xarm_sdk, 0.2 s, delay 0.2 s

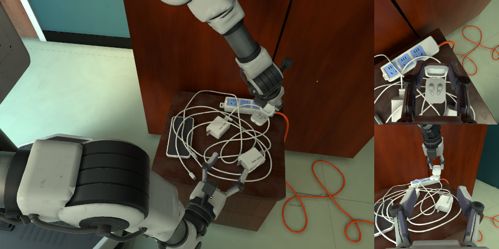R 604 51 559, 41 91 -1, 91 -41 -1, 72. L 726 321 523, 29 45 -84, 82 -58 -3, 43. Camera 549 -304 1176, -9 60 -79, 99 15 0
right.set_servo_cartesian([604.3, 50.8, 559.4, -125.4, -89.4, 11.0])
right.set_gripper_position(637)
left.set_servo_cartesian([725.6, 321.3, 523.1, -177.9, -32.3, 53.7])
left.set_gripper_position(383)

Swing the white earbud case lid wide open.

right.set_servo_cartesian([604.4, 50.9, 559.4, -121.6, -89.4, 7.3])
left.set_servo_cartesian([714.0, 347.8, 508.2, -180.2, -36.5, 71.5])
left.set_gripper_position(305)
